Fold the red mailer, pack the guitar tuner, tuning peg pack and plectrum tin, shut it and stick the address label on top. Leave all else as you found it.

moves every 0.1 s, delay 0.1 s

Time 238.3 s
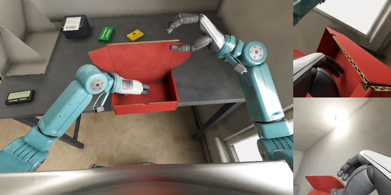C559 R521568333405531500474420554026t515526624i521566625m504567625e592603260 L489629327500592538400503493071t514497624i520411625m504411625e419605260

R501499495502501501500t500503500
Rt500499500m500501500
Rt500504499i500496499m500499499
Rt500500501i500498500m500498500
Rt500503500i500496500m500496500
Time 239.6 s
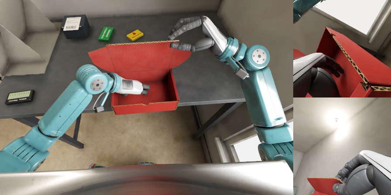C559 R521568331405530502475419553003t515536624i521554626m504555625e592604258 L490629327500592538400503493071t514497624i520411625m504411625e419605260

Rt500505500m500496500
Rt501508497i499492498m500498499
R500502503501500500500t502517493i499484495m500496497
R499506506507498500500t503524488i498479491m501493495
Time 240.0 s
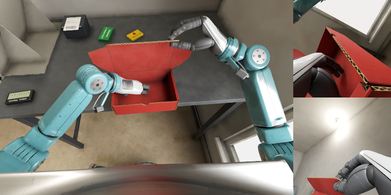C559 R521568331405530502475418552000t515538624i521553625m504552625e592604258 L489629327500592538400503493071t514497624i520411625m504411625e419605260

R499511509513497500500
R499513510516497500500t502525489m501493497
R499514509516497498500i497482492m500494497
R499514508516498496500
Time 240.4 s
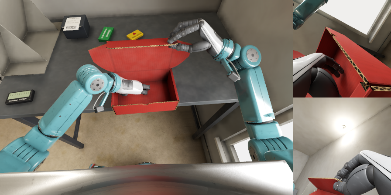C559 R521572334405530504473409532000t516538624i522551625m505551624e585605262 L490629327500592538400503493071t514497624i520411625m504411625e419605260

R499514508516499495500
R499514507516500494500
R499515506516501493500
R499515506516501493500
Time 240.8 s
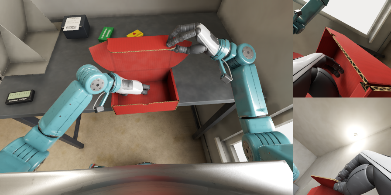C559 R521576336407534512467406509000t515538624i520551625m504553624e583605265 L490629327500592538400503493071t514497624i520411625m504411625e419605260

R499515506514501493500
R499511505508501495500m500490496
hold
R500506504
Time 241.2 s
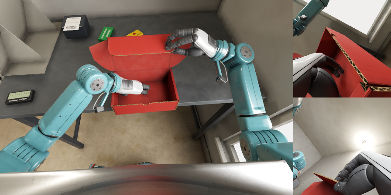C559 R521579337409536519463407496000t513538624i520551626m503555625e582605266 L489629327500592538400503493071t514497624i520411625m504411625e419605260

hold
hold
R500510505506502496500
R499515507514504495500
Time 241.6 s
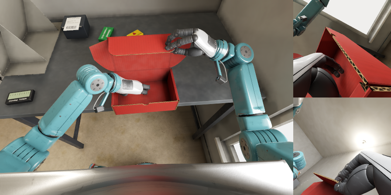C559 R521580337409536520462408492000t513538624i520551626m503555625e581605266 L490629327500592538400503493071t514497624i520411625m504411625e419605260

R499518509517505495500
R499519509517505496500
R499518510517506496500t507526488m502487494
R498518511517507496500
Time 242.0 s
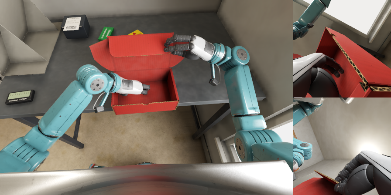C559 R520584340411529535460414469001t512537624i520552626m503556626e578605267 L489629327500592538400503493071t514497624i520411625m504411625e419605260

R498518512516508497500
R498517511515508497500
R499514508508506497500
hold
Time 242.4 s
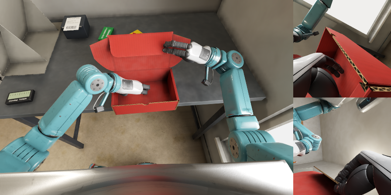C559 R520587343414519548457423453003t512536624i520551626m505556626e574606267 L489629327500592538400503493071t514497624i520411625m504411625e419605260

R500509504498502496500
Rt508528488i499483492
hold
R499509503497503497500
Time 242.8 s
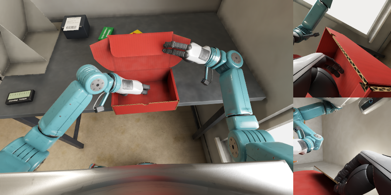C559 R520587344414519548457423452003t513536624i523551626m505556626e574606267 L489629327500592538400503493071t514497624i520411625m504411625e419605260

hold
hold
R500505501491500496500t506523492i496488495m499490496e509499497
R501502499484497496500t502508498i498496499m500497499e513498498
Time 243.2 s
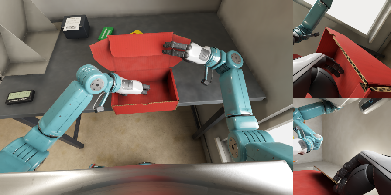C559 R520586343414521546457422454003t514535624i524551625m505556626e575606267 L489629327500592538400503493071t514497624i520411625m504411625e419605260

R501499497481496496500t500499500i500501500m500501500
R500498497481495496500t500500499i501500500m501500500
R500496497482495497500t500500499i501501500m501500500
R502494497483495498500t500501500i501499500m500499500
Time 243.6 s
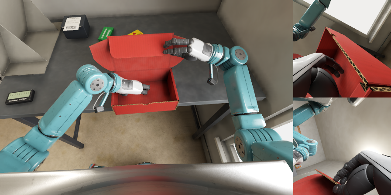C559 R520585340411533533457414471007t514533624i524552626m506558626e579604268 L489629327500592538400503493071t514497624i520411625m504411625e419605260

R504492497483494498500t500498500i501504500m500502499
R507491497484494498500t500497500i501506499m499503499
R517488496488496499500t501492500i500514498m499509499
R527486495492497500500t501499500i498509498m499503500
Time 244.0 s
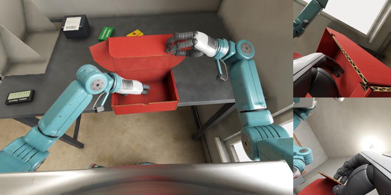C559 R524580337410540518457411486015t514530624i525560625m505562625e584602269 L490629327500592538400503493071t514497624i520411625m504411625e419605260

R533485496t501495500i496512498m499505500
R533486497t501492500i497513498m500508500
R521491499t501486500i498513500m500513500
Ri499508502m500511500
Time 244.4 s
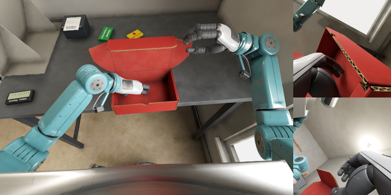C559 R536574334410540516458410488036t515522624i521575623m505571625e591600268 L489629327500592538400503493071t514497624i520411625m504411625e419605260

R500501502t500494500
Ri500500501
Ri500499500 L498513504
L503502510501501501500i501499501m500499500
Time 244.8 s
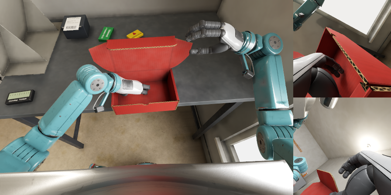C559 R536574334410540515458410488047t515516624i521578625m504577625e591600268 L490629327500592538400503493071t514497624i520411625m504411625e419605260

L511491517504504501500t501500501m500498500
L521487525507506500500t501505501i500493500m500493500
L525488528508507499500
L516494529505505499500
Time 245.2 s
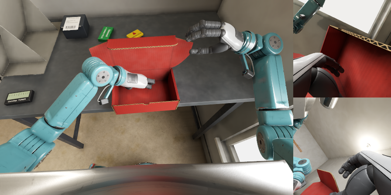C559 R536574334410540515458410488047t515516624i521578625m504578625e591600267 L497625335504589545400504501080t515501625i521406626m504406625e425602267

L504498530t500502500i500498500
L498500532501501500500
R500501500 L497500534
L497500536e505480525
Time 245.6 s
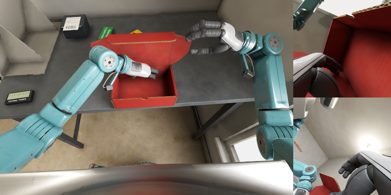C559 R536574334410540515458410488047t515516624i521578625m504578625e591600267 L498625349505588547400504503083t515502625i521404625m504404625e429597276

L497500534
L498500521
L500500507
hold
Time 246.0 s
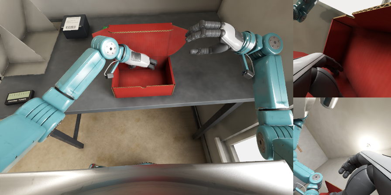C559 R536574334410540515458410488047t515516624i521578625m504578625e591600267 L497625358505588547400504503083t515503625i521404625m504404625e431592282

hold
L501491482
L502479465
L503470459500501500500
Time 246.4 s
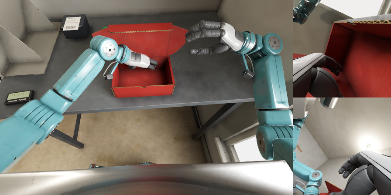C559 R536575334410540515458410488047t515516624i521578625m504578625e591600267 L498620351505588547400504503083t515503625i521404625m504404625e427594279

L502465464
L500462469499499500500
L494463473499497499500
L478476481497491498500
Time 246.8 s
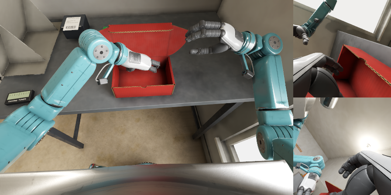C559 R536575334410540515458410488047t515516624i521578625m504578625e591600267 L497605338505588547400504502083t515503625i521404625m504404625e422594277

L463491488496486497500
L455501493495483496500
L453504495496482496500
L453505496496482496500e475506472
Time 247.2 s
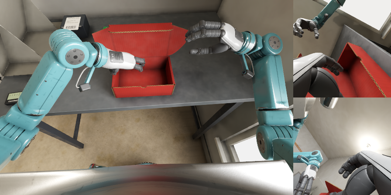C559 R536575334410540515458410488047t515516624i521578625m504578625e591600267 L479603334499591542403509479083t515503625i521404625m504404625e411596269

L453505496496482496500
L453505496495482496500
L453505496495482496500
L454505495496482497500
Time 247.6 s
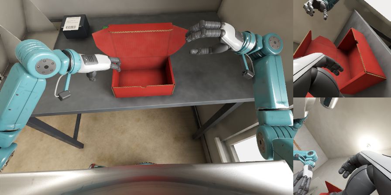C559 R536574334410540515458410488047t515516624i521578625m504578625e591600267 L459605332495593535413513453083t515503625i521404625m504404625e401596257

L454505495496482497500
L453505496496482496500e485498473
L453505496496483496500e487498474
L453505496496483497500
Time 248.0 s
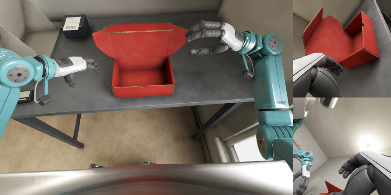C559 R536574334410540515458410488047t515516624i521578625m504578625e591600267 L439607330492596528428514432083t515503625i521404625m504404625e393595245

L453505496496482497500t500499500
L453505496496482496500t500497500i500502500m500502500
L453505496496482496500t500499500i500501500m500501500
L453504496496482496500
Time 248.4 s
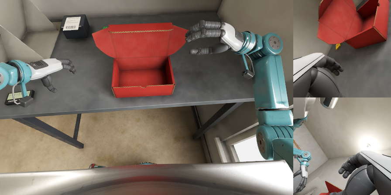C559 R536574334410540515458410488047t515516624i521578625m504578625e591600267 L419609328492598520449513415080t515501625i521405625m504405625e388593236

L452505495495482497500m500499500e497498487
L452505495495482497500t500501500
L453505496496482496500
L453505496496482497500
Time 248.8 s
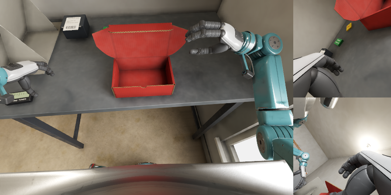C559 R536575334410540515458410488047t515516624i521578625m504578625e591600267 L399612326494599512474510404082t515502625i521405625m504404625e387592231

L453505495496482497500
L453504496496482497500
L452504496496482496500
L452504496496482496500
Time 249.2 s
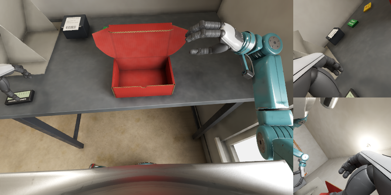C559 R536575334410540515458410488047t515516624i521578625m504578625e591600267 L379614324497600504501504400082t515502625i521405625m504404625e385590230

L456504496496484497500
L472503497497490498500
L490501499499496500500
L499500500
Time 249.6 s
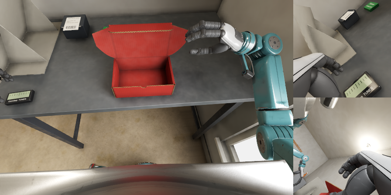C559 R536575334410540515458410488047t515516624i521578625m504578625e591600267 L367615323501600500517500401082t515502625i521405625m504404625e383588232

hold
L501504500t500499500i500502500m500503500
L505518501500499500500i500501500m500501500
L508533501t500494500i500504500m500502500
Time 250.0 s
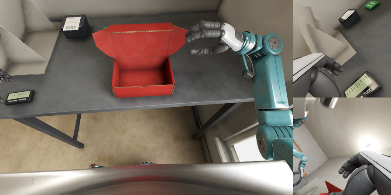C559 R536575334410540515458410488047t515516624i521578625m504578625e591600267 L367618323500600500517500401080t515501625i521406625m504406625e384589231

L506536501t500497500i500504500m500504500
L502529501t500497500i500505500m500505500
L500516500t500501500i501500500m500501500
L500506500t500496500i500503500m500501500
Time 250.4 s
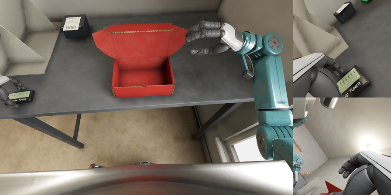C559 R536575334410540515458410488047t515516624i521578625m504578625e591600267 L369630323500600500517500402072t515498625i521411625m504410625e388593230

Lt500500499i500501500m500501500
Lt500500499i500501500m500501500
Lt500496500i500504500m500504500
Li500505500m500505500
Lt500494500m500505500
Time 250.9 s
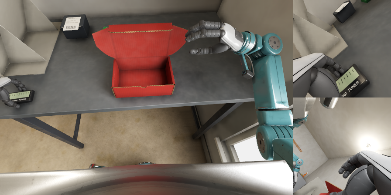C559 R536575334410540515458410488047t515516624i521578625m504578625e591600267 L369630323500600500517500402067t515495624i521413625m504412625e388593230

Lt500495500i500505500m500505500
Lt500496500i500505500m500505500
Lt500495500i500505500m500505500
Li500505500m500505500
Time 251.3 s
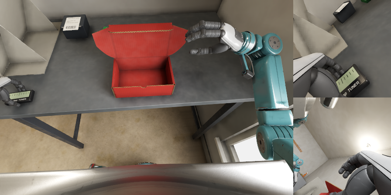C559 R536575334410540515458410488047t515516624i521578625m504578625e591600267 L369630323500600500517500402056t515489624i521419625m504418625e388593230

Lt500501500i501500500m500505500
Lt500499500i500501500m500501500
Lt500494500i500503500
Lt500488499i499506499m500501499
L500499500t500488499i500507499m500502499
L500494500t500488499i500508499m500504499
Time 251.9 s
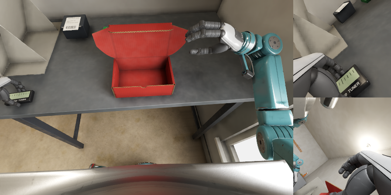C559 R536575334410540515458410488047t515516624i521578625m504578625e591600267 L369630323500600500517500402052t515488624i521421625m504420625e388593230

L500488500
L500480500t501489499
L500474500
L500471500
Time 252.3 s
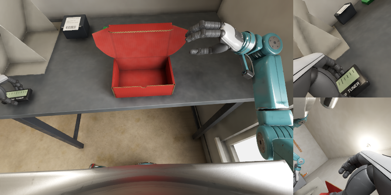C559 R536575334410540515458410488047t515516624i521578625m504578625e591600267 L369624323500600500517500402052t515487624i521421625m504420625e386591231

L500473500
L500483500
hold
hold
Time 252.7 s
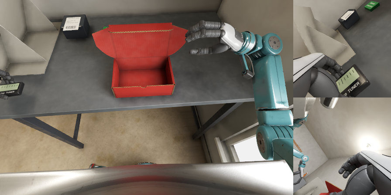C559 R536575334410540515458410488047t515516624i521578625m504578625e591600267 L369615323500600500517500402052t515487624i521421625m504420625e384588232

L500500500
L503498500
L520491499500504500500e503503500
L540484497500508500500
L550480496500510500500
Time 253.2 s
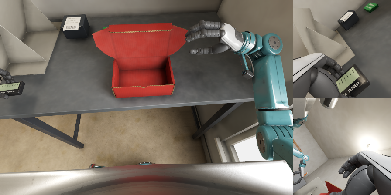C559 R536575334410540515458410488047t515516624i521578625m504578625e591600267 L375612323500600500514500401052t515487624i521421625m504420625e385589232

L551480496499511500500
L550480497500511500500
L550481498500510499500
L551484499500509499500
